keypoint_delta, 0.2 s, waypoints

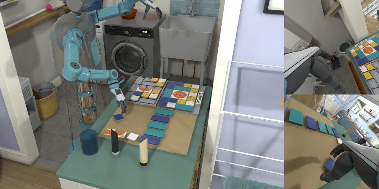R -144 1022 1498, 1 100 -1, 43 -1 -90, 72, tips 15 3 124, 21 90 126, 4 90 125. L 66 587 2003, 0 100 0, -100 0 4, 96, tips 15 12 123, 21 -106 124, 4 -106 125. Base. Camera 1084, -1 52 85, 100 1 0

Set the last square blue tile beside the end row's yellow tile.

R486507470502500508495502495t500501500i500500500m500500500 L500500500 B500500500
